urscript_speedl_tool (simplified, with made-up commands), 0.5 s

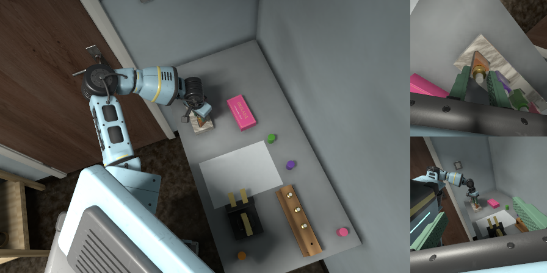R -5 729 -178, -5 7 100, 100 2 4, 110. L -143 1078 524, -1 100 0, -76 -1 65, 30. Base. Camera 1171, -10 92 37, 99 11 0

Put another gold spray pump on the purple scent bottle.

right: speedl(in_tool([0.000, 0.000, 0.000, 0.00, 0.00, 0.00]), a=5)
right: rq_move(0)
left: speedl(in_tool([-0.017, -0.033, -0.064, -0.01, 0.00, -0.08]), a=5)
left: rq_move(186)
set_base([0.000, 0.000, 0.000])
